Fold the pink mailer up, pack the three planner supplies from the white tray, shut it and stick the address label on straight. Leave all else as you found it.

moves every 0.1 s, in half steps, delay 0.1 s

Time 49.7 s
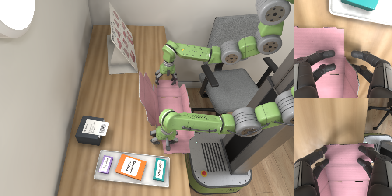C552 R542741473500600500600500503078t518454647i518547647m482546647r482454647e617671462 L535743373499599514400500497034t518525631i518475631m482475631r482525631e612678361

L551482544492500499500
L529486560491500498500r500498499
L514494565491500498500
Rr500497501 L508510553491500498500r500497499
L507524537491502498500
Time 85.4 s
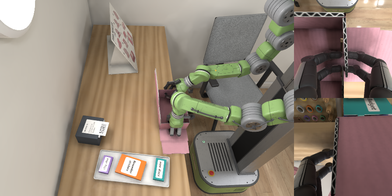C552 R541740444431572497504500400005t519489628i518509627m482509627r482488629e659687461 L548747391499600500503500400012t518515627i518487627m482487627r482512627e622681370

R500522500 Lt500508503i500491503m500491503r500509503
R500528500
R500534500t500510494i500486492m500483490r500519488 Li500494503r500505503
R502540500 Lt500504503
hold
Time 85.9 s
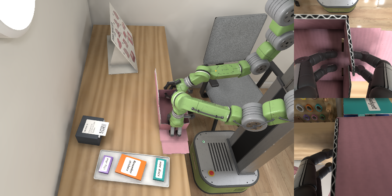C552 R541740444430571497504500400005t519488628i518510626m482509627r482488629e659687461 L548746391499600500503500400026t518522628i518480628m482479628r482520628e622681370

Lm500496502r500505502
R502538502
hold
hold
hold
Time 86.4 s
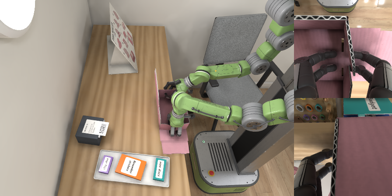C552 R541740444430571497504500400005t519488628i518510626m482509627r482488629e659687461 L548746391499600500503500400027t518522628i518479628m482478628r482522628e622681370

R502542500t500507496i500491496m500487494r500515492
R502546500t500505498i500494498m500490496r500512494
Rt500504499i500496500m500493498r500510496
R502544502t500503500i500498500m500494499r500508497
Rt500502500i500500501m500496499r500507497
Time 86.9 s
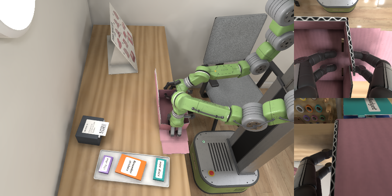C552 R541741444431572497504501400005t519488628i518509627m482509627r482488629e658687461 L548746391499600500503500400027t518522628i518479628m482478628r482522628e622681370

Rt500501500m500496499r500506498
Ri500501500m500497499r500505498
Ri500501501m500498500r500505499
Rt500501500r500504499
Ri500501501
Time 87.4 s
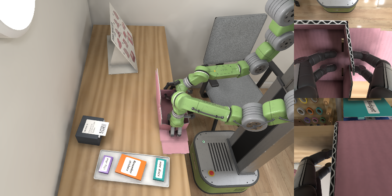C552 R541742444432574498504500400007t519487628i518510628m482509628r482488629e657687461 L548746391499600500503500400027t518522628i518479628m482478628r482522628e622682370

hold
Rt500501500
Ri500501500
R500530502m500499500r500503499
R500512502t500501500i500501500r500501500
R500496502499498504500t500499500m500501500r500499500
